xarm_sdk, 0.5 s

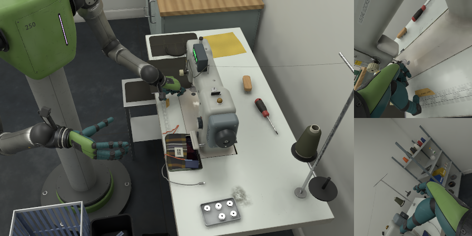R 558 -114 342, 39 92 -4, 92 -39 3, 96, tips 15 -12 123, 21 106 124, 4 106 125, -13 107 122, -28 104 102. L 377 361 14, -16 9 -98, -49 -87 0, 34, tips 15 -13 109, 16 -79 109, 6 -43 74, -10 -40 66, -21 -39 60. Camera 1101 -517 1127, -42 53 -74, 78 63 1
right.set_servo_cartesian([557.7, -113.8, 342.2, 139.1, -87.0, 107.8])
right.set_gripper_position(850)
right.move_thumb(14.9, -12.0, 123.1)
right.move_index(21.1, 105.6, 124.2)
right.move_middle(3.9, 106.3, 125.3)
right.move_ring(-12.6, 106.7, 121.6)
right.move_little(-28.2, 104.3, 102.2)
left.set_servo_cartesian([377.2, 361.0, 13.5, -179.9, 10.9, -29.1])
left.set_gripper_position(300)
left.move_thumb(15.2, -12.5, 108.5)
left.move_index(15.8, -79.4, 108.8)
left.move_middle(6.3, -43.5, 74.3)
left.move_ring(-9.6, -40.0, 66.4)
left.move_little(-21.3, -39.2, 59.8)

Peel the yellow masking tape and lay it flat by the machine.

left.set_gripper_position(303)
left.move_thumb(15.9, -11.6, 108.3)
left.move_index(15.8, -79.6, 108.8)
left.move_middle(6.3, -43.5, 74.8)
left.move_ring(-9.6, -40.1, 66.5)
left.move_little(-21.1, -39.3, 59.8)
